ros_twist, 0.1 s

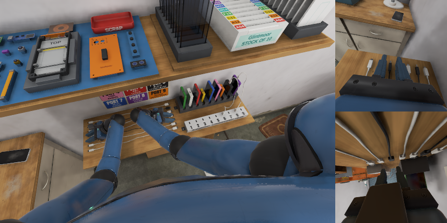R 507 -157 47, 0 -83 -55, 100 0 0, 29. L 510 327 46, 1 87 -50, 100 -1 0, 27. Base. Camera 96 -19 839, 50 -14 -86, -27 -96 0

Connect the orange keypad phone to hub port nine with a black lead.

right_twist: {linear: {x: 0.004, y: 0.000, z: -0.006}, angular: {x: 0.00, y: 0.00, z: 0.00}}
right_gripper: {position: 0.029}
left_twist: {linear: {x: 0.003, y: -0.006, z: -0.003}, angular: {x: 0.00, y: 0.00, z: 0.00}}
left_gripper: {position: 0.027}
cmd_vel: {linear: {x: 0.000, y: 0.000}, angular: {z: 0.00}}
